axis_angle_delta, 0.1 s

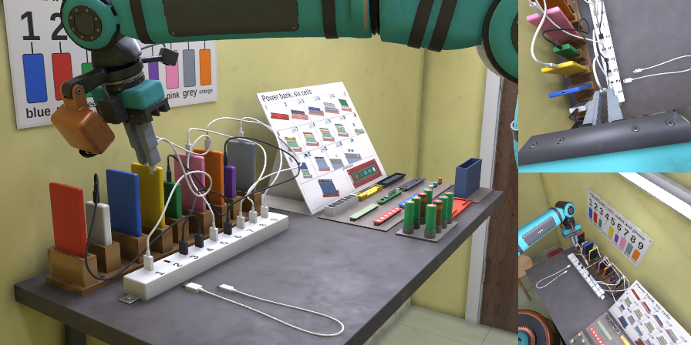R 680 297 208, 6 -32 -95, -98 -18 0, 11. Base. Camera -55 753 384, 71 -67 -23, -69 -73 -1

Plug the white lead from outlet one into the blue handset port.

position: 4.1 0.1 -0.2; rotation: -0.98 -0.19 0.04 13.0; gripper: 0.0
